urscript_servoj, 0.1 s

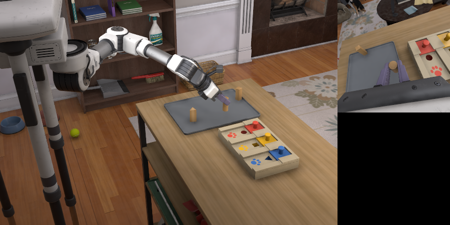R joints -67 89 97 122 137 67 -72, 801 60 107, 70 8 -71, 11 -99 0, 21. Torso joints 633. Base. Camera 374 -1357 966, 12 84 -53, 99 -16 -4
servoj([-1.1689, 1.5508, 1.6911, 2.1302, 2.3874, 1.1656, -1.2645])
rq_move(207)
set_torso([0.633])
set_base([0.000, 0.000, 0.0000])

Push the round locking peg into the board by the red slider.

servoj([-1.0575, 1.5379, 1.6954, 2.0982, 2.4100, 1.1746, -1.2840])
rq_move(223)
set_torso([0.636])
set_base([0.000, 0.000, 0.0001])
